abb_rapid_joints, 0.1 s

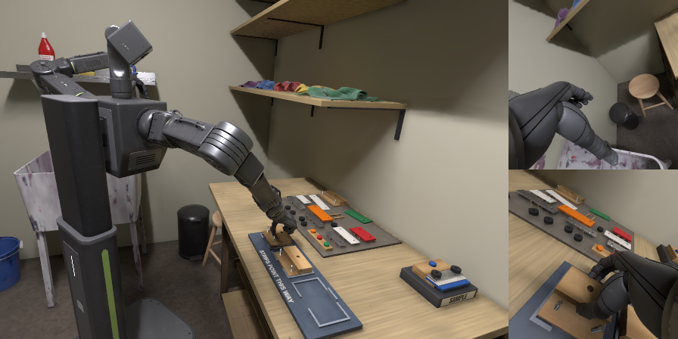R joints 71 108 -115 117 22 -22 98, 327 -490 51, 14 23 -96, 82 -57 -2, 41, tips 13 11 104, 20 64 105, 5 64 106, -9 36 47, -18 35 43. L joints 39 119 -17 109 115 -68 10, 378 448 445, 0 0 -100, -100 0 0, 81, tips 13 10 103, 18 -89 104, 3 -90 105, -11 -90 102, -24 -88 86. Torso joints 744. Base. Camera -432 -898 559, 77 55 -31, 60 -80 6
T_ROB_R: MoveAbsJ [71.1,108.3,-114.9,117.1,21.5,-22.1,97.6], vmax, fine, tool0;
T_ROB_R: g_MoveTo 40.9;
T_ROB_R: Set_thumb [12.8,10.9,104.5];
T_ROB_R: Set_index [20.0,64.3,105.1];
T_ROB_R: Set_middle [5.3,64.5,105.6];
T_ROB_R: Set_ring [-8.7,36.4,46.9];
T_ROB_R: Set_little [-18.4,35.1,42.8];
T_ROB_L: MoveAbsJ [38.6,119.5,-16.5,109.3,115.0,-68.3,9.7], vmax, fine, tool0;
T_ROB_L: g_MoveTo 80.6;
T_ROB_L: Set_thumb [12.6,10.4,103.3];
T_ROB_L: Set_index [17.7,-89.1,104.2];
T_ROB_L: Set_middle [3.4,-89.6,105.2];
T_ROB_L: Set_ring [-10.5,-90.1,102.1];
T_ROB_L: Set_little [-23.6,-87.9,85.7];
Set_torso [743.7];
Set_base [0.0,0.0,0.0];

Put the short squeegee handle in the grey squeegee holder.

T_ROB_R: MoveAbsJ [71.9,108.4,-115.4,118.0,20.3,-24.1,98.3], vmax, fine, tool0;
T_ROB_R: g_MoveTo 26.3;
T_ROB_R: Set_thumb [14.2,31.1,100.7];
T_ROB_R: Set_index [18.6,55.2,103.5];
T_ROB_R: Set_middle [5.0,55.2,103.5];
T_ROB_R: Set_ring [-9.0,35.8,46.5];
T_ROB_R: Set_little [-18.1,35.1,42.8];
